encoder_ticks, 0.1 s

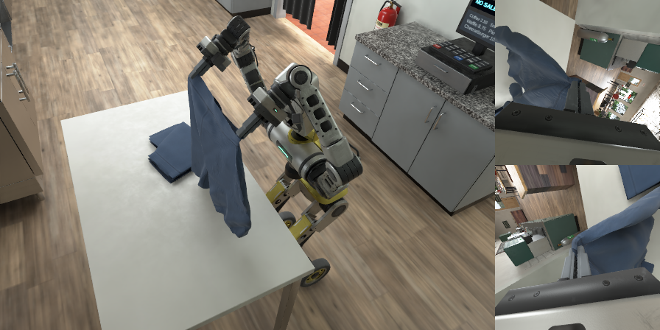R joints 162 25 -99 67 -72 98 -47, 407 -155 1317, 77 -1 -64, -64 2 -77, 3. L joints 158 28 -89 66 -79 105 -51, 399 184 1327, 77 -1 -64, 64 0 77, 2. Torso joints 231. Base. Camera 733 818 1937, -34 -61 -72, -89 46 3
3894,2330,917,2813,1226,3164,1512,3,3840,2368,1041,2796,1144,3240,1469,2,231,0,0,2048

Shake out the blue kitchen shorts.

3900,2353,921,2865,1230,3162,1543,0,3842,2391,1046,2845,1152,3243,1497,0,231,0,0,2048
